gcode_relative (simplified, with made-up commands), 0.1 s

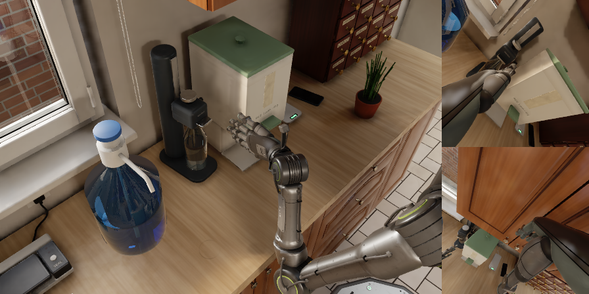R 590 -42 1752, 0 0 -100, 100 0 0, 114, tips 18 -13 147, 25 124 148, 5 125 149, -15 125 145, -33 123 122. L 609 135 1182, 40 -90 -17, -85 -44 30, 36, tips 66 -124 88, 31 -169 118, 5 -185 119, -21 -172 116, -47 -143 106. Camera 57 865 2015, 50 -48 -72, -69 -72 -1

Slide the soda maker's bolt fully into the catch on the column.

T1 G91 G1 X0.5 Y-0.3 Z-0.2
T2 G91 G1 X0.3 Y-0.3 Z-0.1 A0.0 B0.0 C0.0 S35.8
